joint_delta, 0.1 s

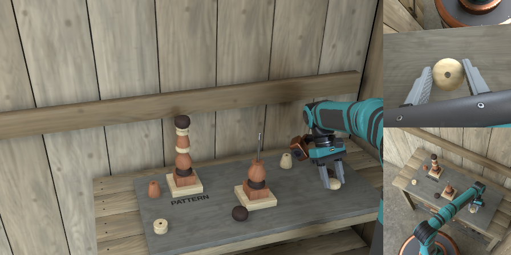R joints -7 -1 115 -12 93 -22, 522 14 853, -43 -26 -87, -51 86 0, 49. Camera -521 342 1602, 87 11 -48, 11 -99 -2

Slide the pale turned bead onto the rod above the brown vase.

R454474471470541429480
